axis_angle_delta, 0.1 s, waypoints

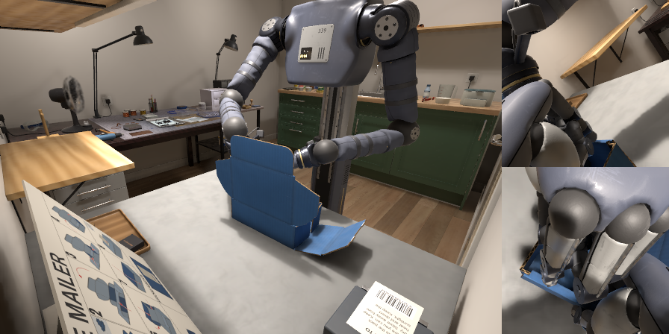R 463 23 44, 1 -35 -94, -3 94 -35, 0, tips 17 37 122, 16 58 123, 6 45 62, -10 43 56, -22 42 51. L 405 24 93, 36 -42 -83, -55 63 -55, 0, tips 22 -44 81, 17 -47 124, 6 -43 74, -10 -40 66, -22 -39 60. Base. Camera 931 529 440, -64 -66 -39, -72 69 0

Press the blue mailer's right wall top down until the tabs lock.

right position: 0.0 0.0 -0.5; rotation: 0.03 0.09 1.00 0.4; thumb: 0.1 2.8 -1.4; index: 0.3 -2.0 -0.8; middle: 0.0 0.0 0.1; ring: 0.0 0.0 0.0; little: 0.1 -0.1 0.1
left position: 0.1 0.2 -0.6; rotation: -0.78 0.56 0.28 0.1; thumb: 0.0 0.0 0.0; index: 0.0 -0.2 0.1; middle: 0.0 0.0 0.0; ring: 0.0 0.0 0.0; little: 0.0 0.0 0.0
base: 0.0 0.0 0.0
